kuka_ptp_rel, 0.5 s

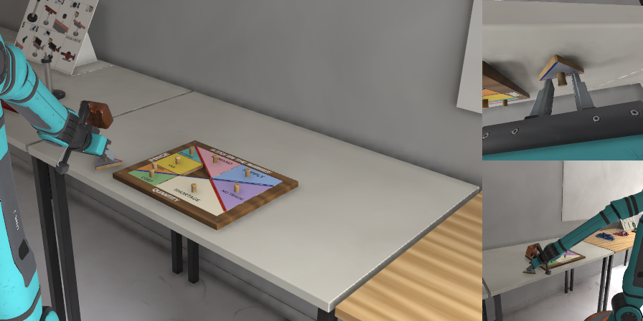R joints -57 -9 137 -74 18 88, 425 445 29, 63 43 -65, -56 83 0, 30. Base. Camera -124 -1105 776, 48 76 -43, 85 -53 1

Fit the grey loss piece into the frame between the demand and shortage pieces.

PTP_REL {A1 0.00, A2 0.06, A3 -0.02, A4 0.09, A5 0.00, A6 -0.08}
GRIP(0.0)
